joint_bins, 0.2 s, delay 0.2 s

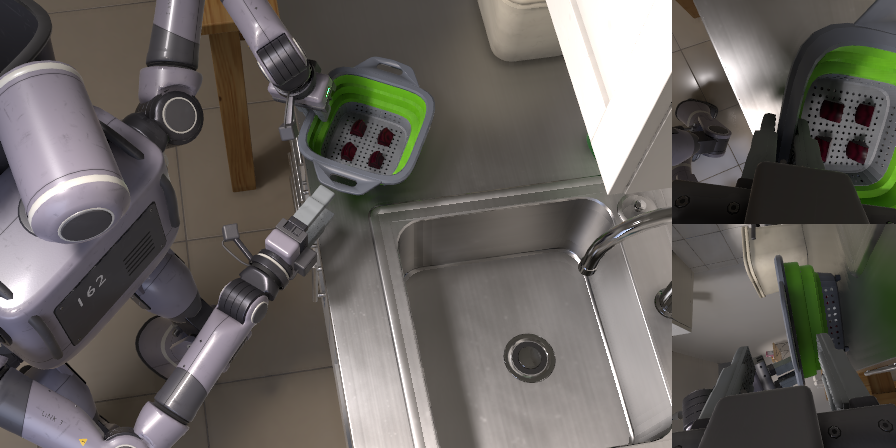R joints 68 -6 -79 91 -123 13 -80, 330 292 1000, 0 100 0, 0 0 -100, 60. L joints 52 129 -30 142 -72 90 -49, 205 444 977, 9 30 -95, 95 26 17, 17. Torso joints 269. Camera 786 -345 2480, -25 37 -89, 81 58 1

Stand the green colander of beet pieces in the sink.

132 119 125 116 132 123 127 163 128 128 128 128 128 128 128 0 128
